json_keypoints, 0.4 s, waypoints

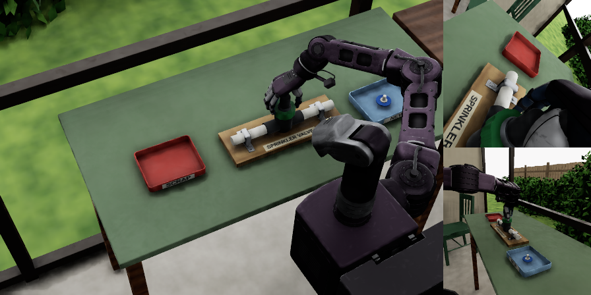R 543 -194 101, 0 -1 -100, 26 97 -1, 54, tips 13 6 104, 18 72 105, 3 72 105, -11 66 102, -23 67 92. Base. Camera -408 508 1388, 55 -30 -78, -49 -87 -2
{"arm": {"points": [542.8, -193.0, 221.4, 533.5, -229.9, 101.7, 552.4, -158.6, 101.0], "thumb": [12.8, 5.8, 104.3], "index": [18.2, 72.0, 105.3], "middle": [3.4, 72.2, 105.2], "ring": [-10.7, 66.4, 102.5], "little": [-23.4, 66.5, 92.0]}, "base": [0.0, 0.0, 0.000]}

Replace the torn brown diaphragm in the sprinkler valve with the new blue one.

{"arm": {"points": [542.7, -192.6, 222.0, 544.8, -221.9, 102.1, 540.2, -163.6, 102.0], "thumb": [12.6, 21.3, 103.3], "index": [18.1, 63.6, 105.0], "middle": [3.5, 65.8, 104.3], "ring": [-10.7, 63.4, 101.5], "little": [-23.3, 66.4, 92.0]}, "base": [-0.1, -0.2, 0.000]}
